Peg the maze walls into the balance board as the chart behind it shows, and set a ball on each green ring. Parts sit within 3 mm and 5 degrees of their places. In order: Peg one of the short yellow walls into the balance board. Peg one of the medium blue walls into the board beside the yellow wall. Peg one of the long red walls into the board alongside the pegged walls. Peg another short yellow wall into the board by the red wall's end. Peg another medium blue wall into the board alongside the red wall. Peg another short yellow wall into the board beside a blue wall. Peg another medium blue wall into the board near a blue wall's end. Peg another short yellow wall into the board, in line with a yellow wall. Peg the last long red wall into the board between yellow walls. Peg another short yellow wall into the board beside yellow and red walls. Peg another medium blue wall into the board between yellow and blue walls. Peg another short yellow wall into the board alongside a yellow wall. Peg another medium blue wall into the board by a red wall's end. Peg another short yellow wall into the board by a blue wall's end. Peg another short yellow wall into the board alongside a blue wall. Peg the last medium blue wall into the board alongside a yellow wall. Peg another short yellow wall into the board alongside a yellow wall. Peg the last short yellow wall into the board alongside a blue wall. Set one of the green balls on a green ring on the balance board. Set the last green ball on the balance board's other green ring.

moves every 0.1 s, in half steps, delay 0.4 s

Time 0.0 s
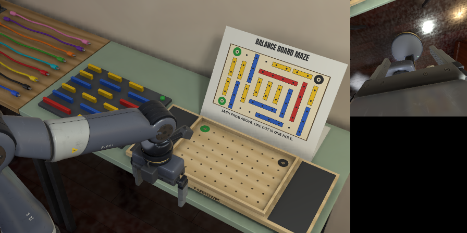C543 R485715417501600501584500446110e418625376

hold
B502502500
B508507499
B517513499
B526520498
B533526498
B540531497
B544534497
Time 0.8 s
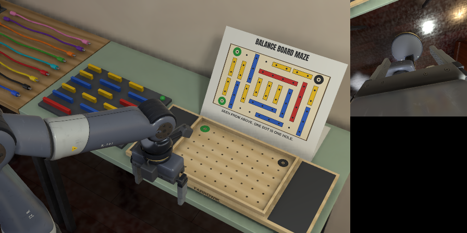C543 R485715420501600501584500446110e418625378

B548537497
B550539497
B552541496
B552541496
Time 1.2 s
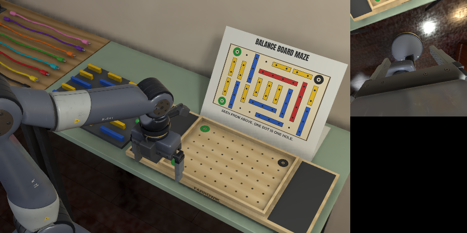C543 R484715436501600501584500446110e416625396

B550539497
B548537497
B544533497
B537529497
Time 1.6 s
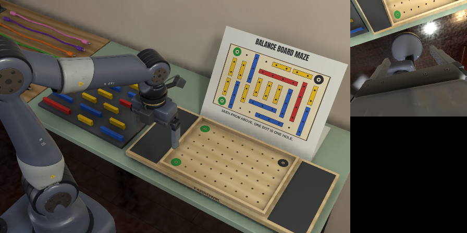C543 R482715463501600501583500445110e414625423

B529523498
B523518498
B515511499
B506505500
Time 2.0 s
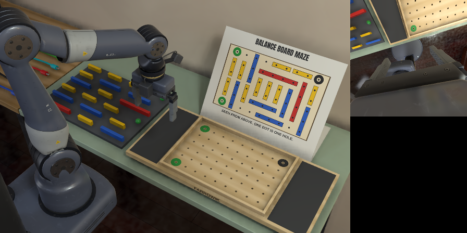C543 R480715489501600501583500444110e412625450

hold
hold
hold
hold
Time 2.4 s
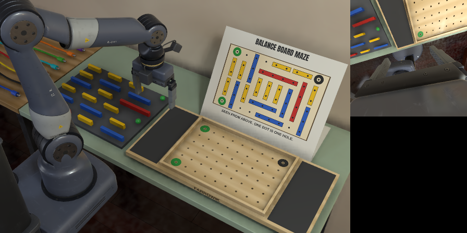C543 R480715502501600500582500443110e411625463

R494500506499508501460
R487502513499516501460
R480508523500524500460
R473512530500532500460
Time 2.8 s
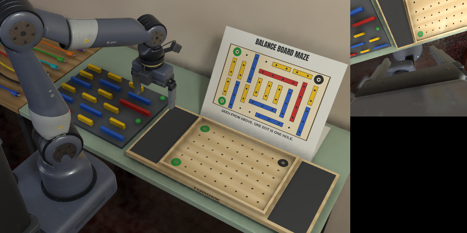C543 R480715502501600501582500443110e411625463

R468518536500536500460
R465522538500536500460
R463526540500536500460
R463530540500536500467
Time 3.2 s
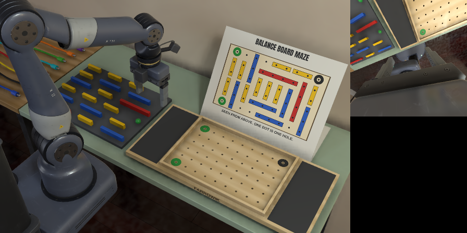C543 R476716506500600500574500432081e411625463

R465532538500536500500
R466532537500536500500
R468534536501534499500
R468538536503536500500
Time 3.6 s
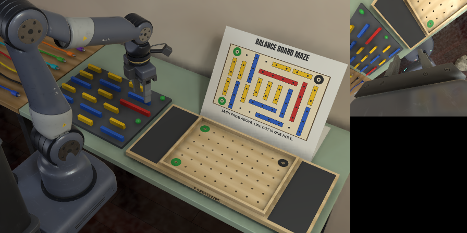C543 R468721515500600500552500415045e413625463

R469540534501536501500
R469540534500536500500
R470540533500536500500
R472542531500536500500
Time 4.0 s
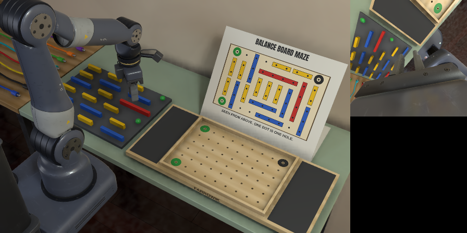C543 R461729523501600500528499404026e416625467

R472544531500534500500
R473544530503534500500
R473546527503536500500
R475546526500536500500
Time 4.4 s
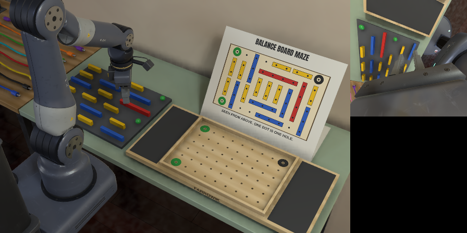C543 R454738531500600499500499400026e420626474

R476548527500534500500
R478548526500536500500
R482542518501536499500
R487536513503534500500
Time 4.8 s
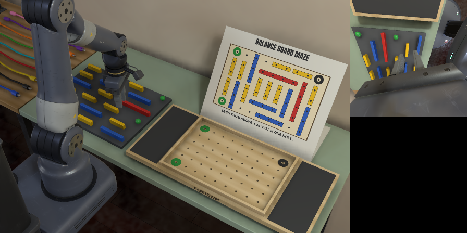C543 R448749537500600500473500404026e424628484

R492528509501528501500
R496518504500520500500
R499508501500510500500
hold
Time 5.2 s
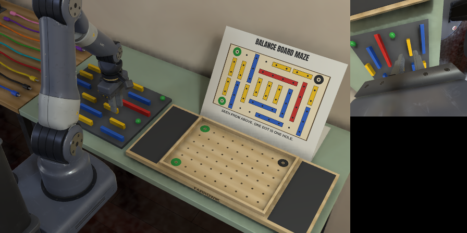C543 R443759542500600500448500414026e426631495

hold
hold
hold
hold
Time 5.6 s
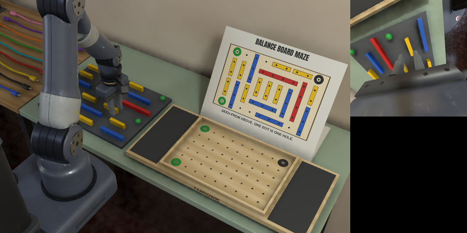C543 R442762544500600500438500421026e427633500

R500498497
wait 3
R500518494500496500500
R500538492500490500500
R500546494
R500546494
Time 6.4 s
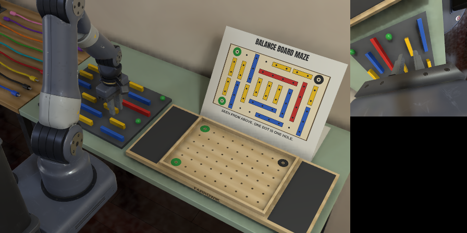C543 R442762543500600500438500421026e427633500

R500542497
R500534497
R500520497
hold
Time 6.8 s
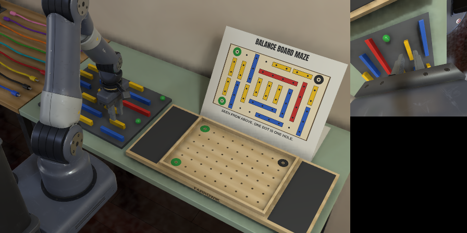C543 R442769542500600500442500419026e429636505

hold
R500498500500500500474
hold
hold
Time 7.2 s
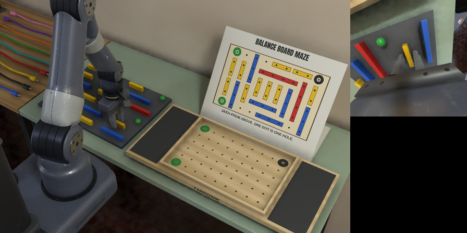C543 R442776542500600500442500419026e431640512

hold
hold
hold
hold
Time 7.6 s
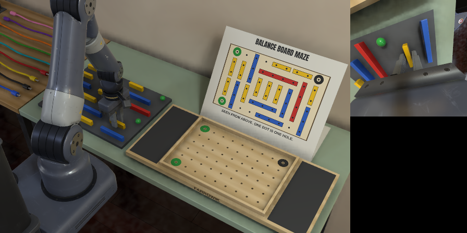C543 R442776542500600499442500419015e431640512

hold
R501482499
R503462497501498499500
R508448494501492499500
R518442490500486500500
R541440479499478501500
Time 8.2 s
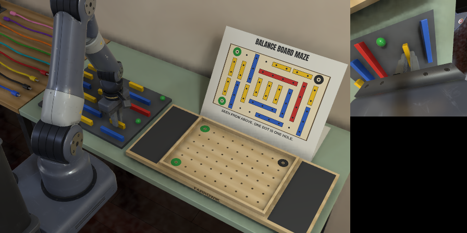C543 R442776542500600499442500419011e431640512

R563444467499472501500
R582462457500470500500
R593480451500468500500
R597494450500468500500
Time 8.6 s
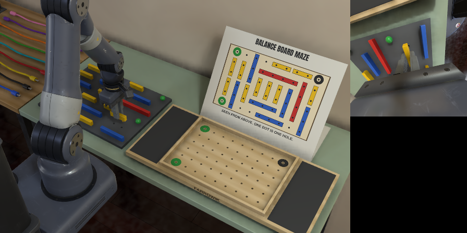C543 R446764541500600500449500414011e429634502

R597500450500468500500
R600500450499468499500
R599500449499468499500
R602502449500468500500
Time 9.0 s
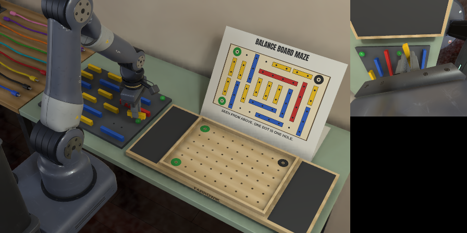C543 R464757531500600500470500405011e433631491

R602502449500468500500
R602502449499468499500
R597502450499468499500
R600502450500466500500
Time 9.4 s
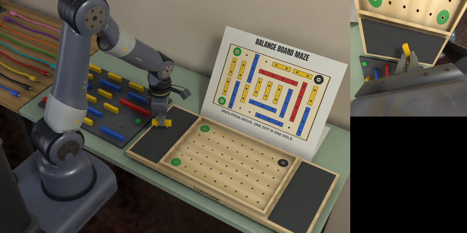C543 R483757522500600500491500400011e442633488

R600500450500468500500
R599500449501468499500
R597500450501468499500
R597500450499468499500
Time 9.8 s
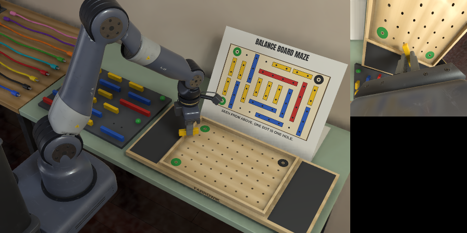C543 R508757509500600500518500402011e454637485

R597500450499468499500
R597500450500468500500
R600500450501468499500
R599500451501468499500
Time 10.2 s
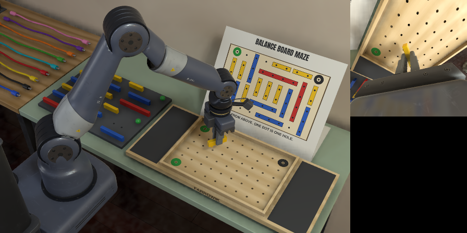C543 R530757498499600500542501409011e467643481

R596500451499468499500
R583502456499468499500
R568504466501470499500
R545508477501476499500
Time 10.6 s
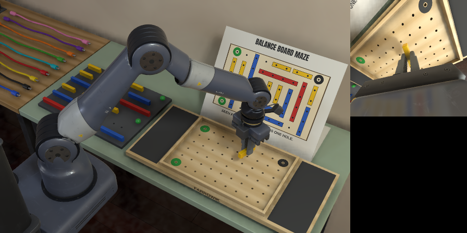C543 R552757487499600501563501422011e479653476

R528510486499482499500
R513506493499490499500
hold
hold
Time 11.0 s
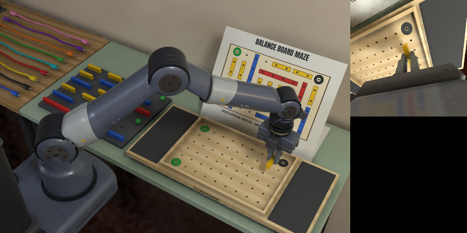C543 R569758478499600500579501439011e491667472

hold
hold
hold
R496498501
hold
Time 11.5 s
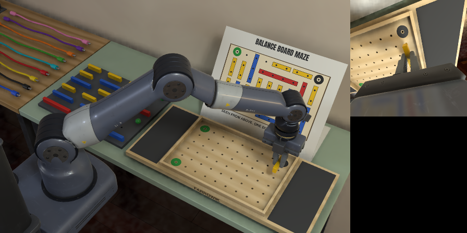C543 R572759477500600500583500444011e493671471

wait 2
R499506501
R500514503
R500524503
R499528501
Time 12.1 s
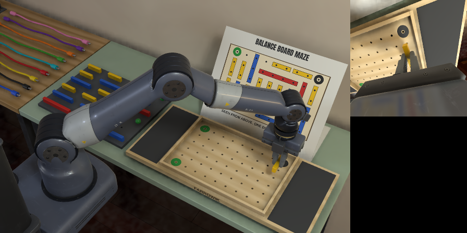C543 R572759477500600500583500444011e493670471

R497528500
R499522499
R499520499
R499518501
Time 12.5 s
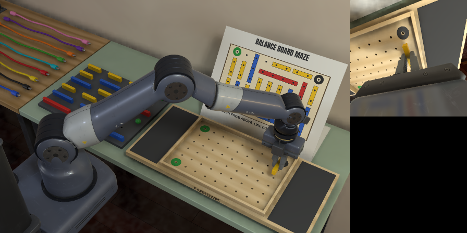C543 R572764477500600500583500444011e494672471

R499512501
hold
hold
R500498500
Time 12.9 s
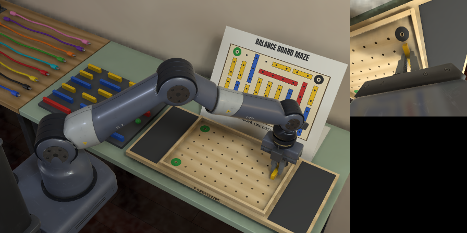C543 R572769477500600500583500444011e495675471

hold
hold
hold
hold
hold
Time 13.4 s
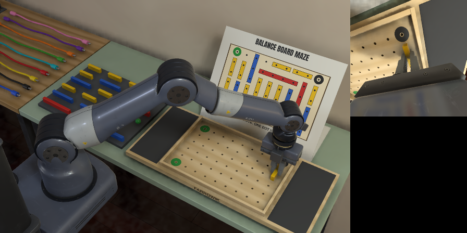C543 R572769477500600500583500444011e496675471

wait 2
R497498500500500500510
R497498500500500500508
hold
R500498500
R500494500
R499476499
R493460501501502499500
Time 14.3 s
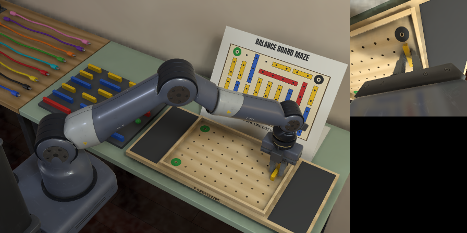C543 R572769477500600500583500444019e496675471

R473464510501508499500
R449476520500516500507
R427486529500522500500
R414494533500528500500
R405496536500532500500
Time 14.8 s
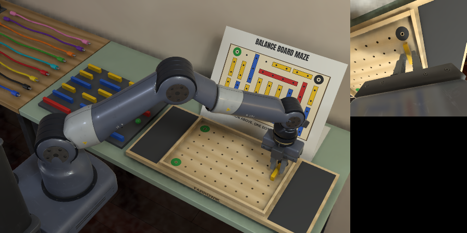C543 R572765477500600500582500443019e494673471

R398498537499532501500
R398498537499532501500
R397498539500532500500
R401498537500532500500
